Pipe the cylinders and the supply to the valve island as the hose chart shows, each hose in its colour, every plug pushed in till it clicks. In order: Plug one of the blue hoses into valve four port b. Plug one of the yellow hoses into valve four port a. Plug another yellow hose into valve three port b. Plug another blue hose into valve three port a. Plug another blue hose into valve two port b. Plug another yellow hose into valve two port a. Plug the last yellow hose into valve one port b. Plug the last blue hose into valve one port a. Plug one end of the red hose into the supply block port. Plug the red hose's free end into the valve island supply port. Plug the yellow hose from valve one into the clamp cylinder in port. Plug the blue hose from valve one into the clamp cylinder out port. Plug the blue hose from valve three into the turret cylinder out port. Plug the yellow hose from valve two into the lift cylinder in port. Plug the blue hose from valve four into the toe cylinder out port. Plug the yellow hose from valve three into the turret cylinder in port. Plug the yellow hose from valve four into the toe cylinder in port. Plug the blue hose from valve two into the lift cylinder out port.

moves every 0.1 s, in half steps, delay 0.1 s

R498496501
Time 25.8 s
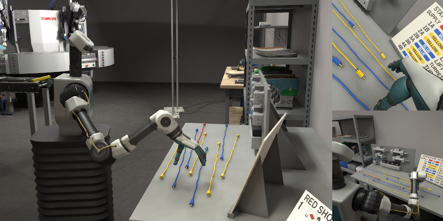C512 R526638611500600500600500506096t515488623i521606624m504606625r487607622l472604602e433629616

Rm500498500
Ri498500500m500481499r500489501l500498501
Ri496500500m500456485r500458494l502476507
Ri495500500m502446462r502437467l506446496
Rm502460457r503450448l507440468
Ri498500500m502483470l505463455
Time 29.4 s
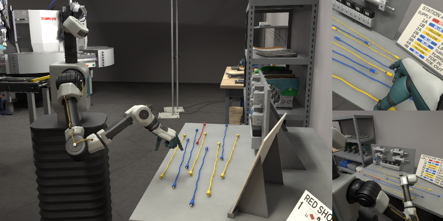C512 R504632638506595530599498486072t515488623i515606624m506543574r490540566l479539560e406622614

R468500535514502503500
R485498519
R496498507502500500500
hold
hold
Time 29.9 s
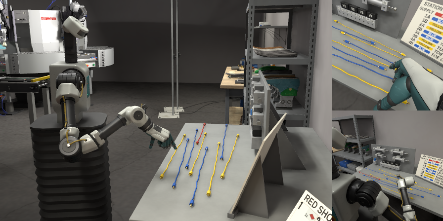C512 R498632644506593537599500484072t515488623i515606624m506543574r490540566l479539560e399622613

hold
hold
hold
R501494504
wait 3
B501501500
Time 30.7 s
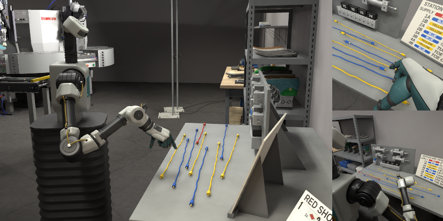C512 R498632645506593537599500484072t515488623i515606624m506543574r490540566l479539560e400622613

B506506499
B512513499
B519521498
B526528497
B532534497
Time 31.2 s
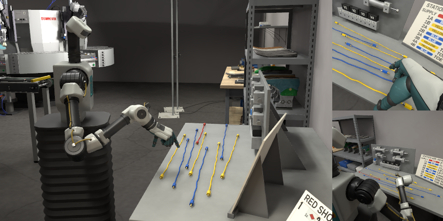C512 R503632651506593537599500484072t515488623i515606624m506543574r490540566l479539560e404623619

B537539496
B540543496
B543547495
B545549495
B547550495
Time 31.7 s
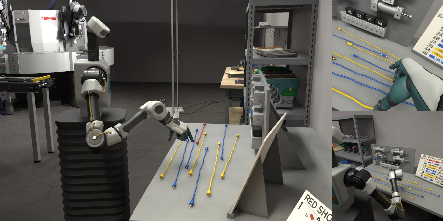C512 R522632673507593537598500482072t515488623i515606624m506543574r490540566l479539560e421623641

B547550495
B546549495
B544547495
B541543496
B536538496
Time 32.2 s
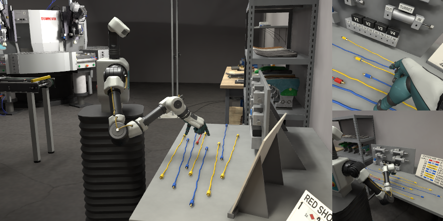C512 R545632698507593537598500481072t515488623i515606624m506543574r490540566l479539560e443622668

B530533497
B525528497
B519520498
B512513499
hold
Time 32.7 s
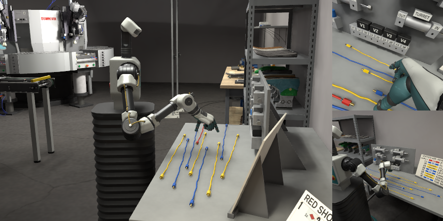C512 R558632713507593537598500480072t515488623i515606624m506543574r490540566l479539560e457622684

hold
hold
hold
hold
hold
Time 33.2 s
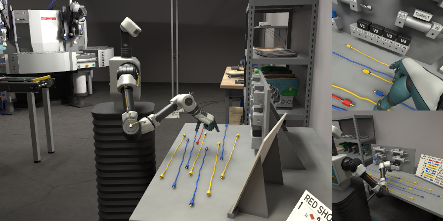C512 R558632713507593537598500480072t515488623i515606624m506543574r490540566l479539560e458622686

hold
hold
hold
hold
hold
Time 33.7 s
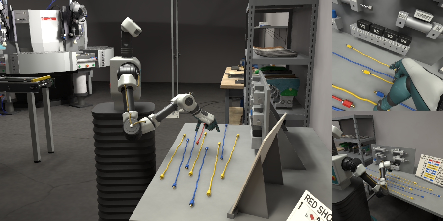C512 R558632713507593537598500480072t515488623i515606624m506543574r490540566l479539560e459622686

R499514504t500510502i500490502
R499534504t500512501i500489501
R500546502t500513501i500487500
R500550500t500509497i500489492
R498558501t500510491i500487484
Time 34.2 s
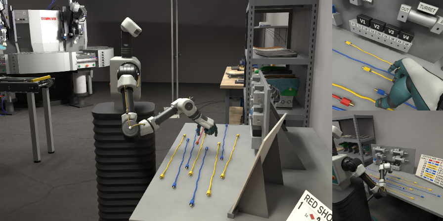C512 R558639713507593537598500480051t515501625i515591625m506543574r490540566l479539560e456625690

R498560501t501513483i501489484
R500538502i501490490
Rt500511491i501489497
Rt500510497i500495500
Ri501495500
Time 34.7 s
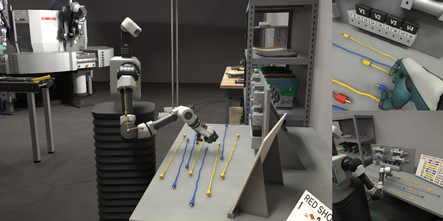C512 R558650713507593537598500480021t516521607i517570608m506543574r490540566l479539560e453629695

Rt500502499i500496500
hold
Rt501500500i500498500
Rt501503500
Rt501500500i500499500
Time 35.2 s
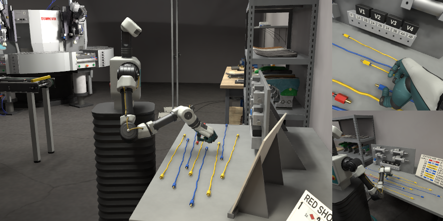C512 R558650713507593537598500480016t517524606i517567608m506543574r490540566l479539560e453629695

R500506502t500503499i501495499m500500499r500500499l500500499
R501524502500498500500t500501500i500499500m500500501l501500500
R502540500t500505499i501496498m500500499r500500498l500500499
R502544500t500501500i500502500m500500501r500500501l500500501
R500538500r500500501
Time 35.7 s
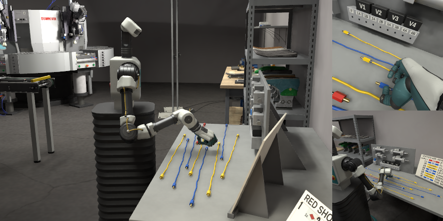C512 R558656713507593537598500481010t517528606i518564607m506543573r490540565l479539559e453630697

R500530502i499503501
R501518502498502500500
R508508500498504500500
R515500500500508498500
R515500500500510500500
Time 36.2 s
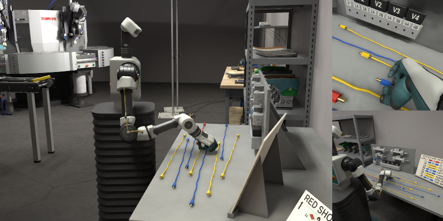C512 R560661712508593536597500478013t517527606i517567608m506543574r490540566l479539560e453633702

R510502501500508500500
R502504500
R497506503
R495506503
Rt499500501
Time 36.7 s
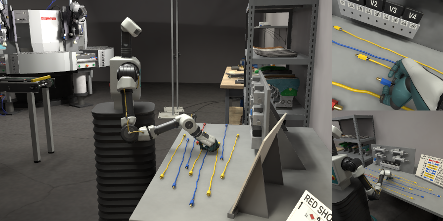C512 R561662712510593536597500474012t518528606i517567608m506543574r490540566l479539560e453633704

R497506503
Rt499499501
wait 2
R495504503t498488501i499510500
R493504504t496484502i498512500
R488506505t496483501i499509500
R486506505t496488499
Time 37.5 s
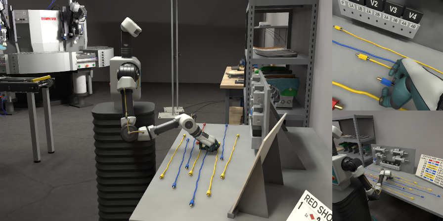C512 R560662712509593536597500474024t517520607i516575608m506543574r490540566l479539560e453633704

R486506505i500501500
R486508505t497494498
R487508503
R489510503
R491510504t498497498
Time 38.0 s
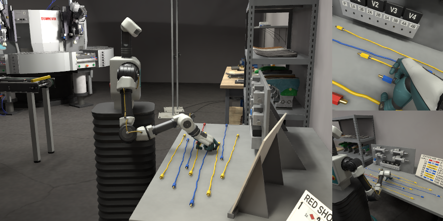C512 R558661713510593536597500474033t515512608i516578608m506543574r490540566l479539560e451633703

R491508504
R493502502t499498498
R495496503t499498497
Rt499499497
Rt500499497
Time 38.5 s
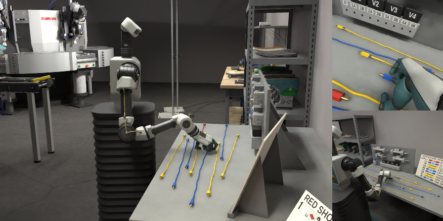C512 R557661713509593536597500474033t514513608i516578608m506543574r490540566l479539560e449633703

R500496502t501501499
Rt502501499
Rt502505499i501494500
R501496502t502512499i501488500
R504496501t501512500i501489500
R506496500t500502499i500498499r500500499l500500499
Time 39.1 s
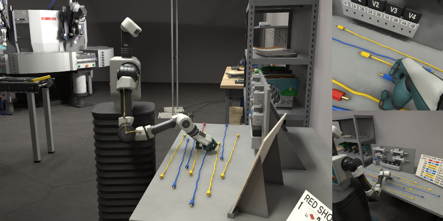C512 R557661713510593536597500474019t517523606i517570608m506543574r490540566l479539560e450633703

R508496500t500506498i501494497m500500498r500500498l500500498
R508498500t501502500i500498500m500501500r500501500l501500500
R508500500t500502499i501492498m500500499r500500499l501500500
R508502500t501499501i500501501m500500501r500500501l500500501
R508504500t501504499i501496499m500500499r500500499l500500499
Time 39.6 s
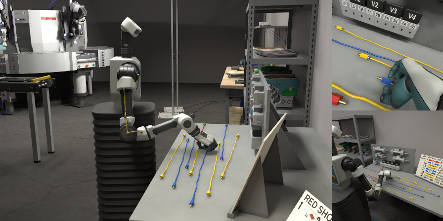C512 R559661713510593536597500474011t517528606i518564607m506543573r490540565l479539559e451633703

R506506500t500500501i499503502m500500501r500500501l500500501
R504506499
R502504500l500500501
hold
R500504502
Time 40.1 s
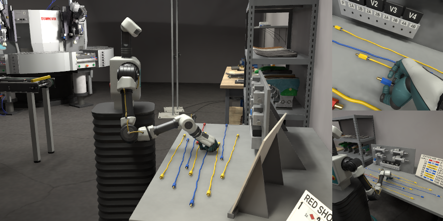C512 R560662712510593536597500474010t518529606i518565607m506543574r490540566l479539560e453633704

hold
Rt500504501i501496500
hold
Ri501495500
Rt499503500i500495500
Rt499501500i499500500
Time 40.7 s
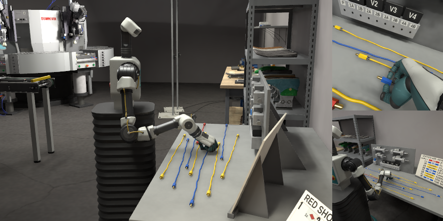C512 R560662712510593536597500474005t518532606i519561608m506543574r490540566l479539560e453634704

Rt500505497i501494496m500500499r500500499l500500499
Rt501513493i503487492m500500497r500500497l501500497
R500504502t502519490i504482489
Rm500500497r500500497l501500497
Rt502519490i502482490m500500497r500500497l500500497
Rt502520490i503483491m500500497r500500497
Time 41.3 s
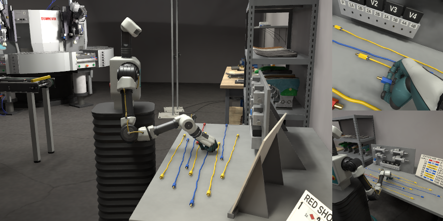C512 R561662712510593536597500474001t518534605i519557606m506543571r490540563l479539557e453634704

Rm500500497r500500497l500500498
Rm500500497r500500497l500501498
hold
R500498502t502519488m500500497r499501498l500501498
R500490502
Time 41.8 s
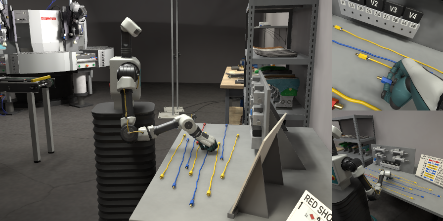C512 R560662712510593536597500474001t518534606i519557606m506543566r491540558l479540553e453634704

R500480502
R500472502500502500500t502516491i503486492m500501498r500501499l500501499
R500462502500510502500t501511494i502489495r500501498l500501498
R500454502499520504500t501508496i502492497
R500450502500528506500m500501499r500501499l500501499
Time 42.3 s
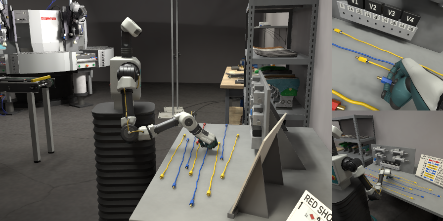C512 R560656712511593536595501469002t518534606i519558607m506544563r490541556l478542551e454633704

R498448501500532508500t501510494i501491495r500502500
R498446500500534508500t502512493i501489494
R500448498498536508500t502514491i501487493
R500450498498536508500t503516490i503486492m500500501
R500450498499536506500t503518488i500484490
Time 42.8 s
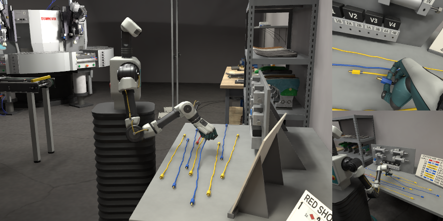C512 R560644711515594532583506445002t517534606i521557607m506545562r490543556l478542550e461636712

R503450497497538505500t504520487i499483489
R503452495497538505500
R508452494495536505500
R513456489495536503500t504519488
R522466485495536503500
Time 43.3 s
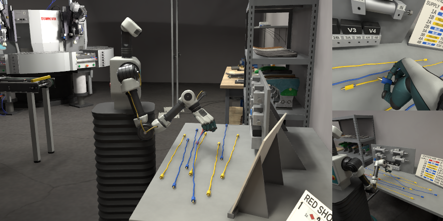C512 R561632709521595524560508420002t517535606i519557607m506545563r490543556l478542550e475636726

R531478483494536500500t504518489i503484490
R535496482492536498500t503516490i503486491m500500499
R539512483490536498500t502513493i502489494
R539524485488536497500t502510494i502491495r500500499
R541528486487534495500t502513493i502489494
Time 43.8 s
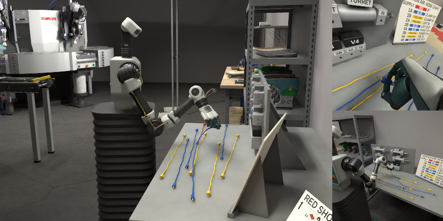C512 R570629704527596511531503405002t518534606i519558607m506545562r490543556l478542550e487632735

R542534488485534492500t502515491i502486492
R545536487484534490500t502511494i502490495
R547540487482532489500
R551540486483528487500t502510495
R557542486481526487500t502511494
